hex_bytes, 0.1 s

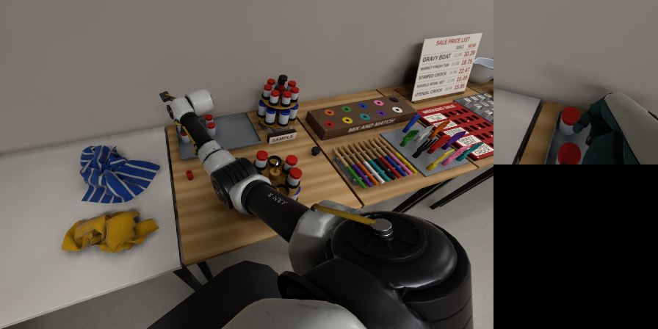R -243 546 637, -40 91 -6, -15 0 99, 27, tips 15 18 125, 15 76 126, 7 44 74, -10 40 66, -22 39 60. Base. Head -37 48. Camera 630, 3 78 63, 100 -3 0

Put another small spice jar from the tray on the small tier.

7D6801858800800800CF1800800800800800800800800800800800800800800800800800800800800
